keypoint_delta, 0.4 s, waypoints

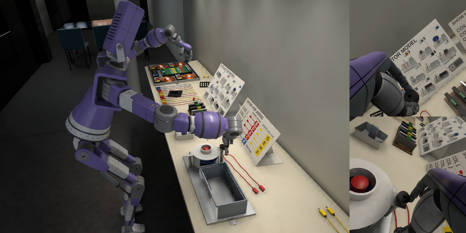R 208 767 1001, 0 100 0, 7 0 100, 35, tips 15 13 124, 13 82 125, 7 44 74, -10 40 66. L 50 515 1675, 1 100 0, -100 1 -3, 12, tips 17 -27 124, 16 -63 126, 7 -45 63, -10 -43 56. Base. Camera 883, -3 49 87, 100 6 0

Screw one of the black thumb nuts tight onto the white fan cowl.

R498501487501499504500499495t500500500i503491499m500500500r500500500 L500499500511501500488501499t502483495i502516495m500500500r500500500 B500500500
